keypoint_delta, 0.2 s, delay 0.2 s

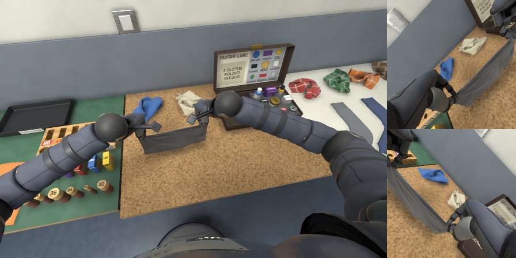R 33 533 403, 0 100 0, -46 1 89, 0, tips 15 41 123, 17 53 124, 7 45 63, -10 43 56, -22 41 51. L -187 532 346, 0 100 0, 3 0 -100, 0, tips 16 -39 123, 17 -52 124, 7 -45 63, -10 -43 56, -22 -42 51. Base. Head -8 55. Camera 691, 0 82 57, 100 0 0

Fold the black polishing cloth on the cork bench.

R500497502500500500500500500t504529485i505472485r500500500l501500501 L499497502500500500500500500t503470485i505527485m500501500r500501500l500500500 B500500500 E499500
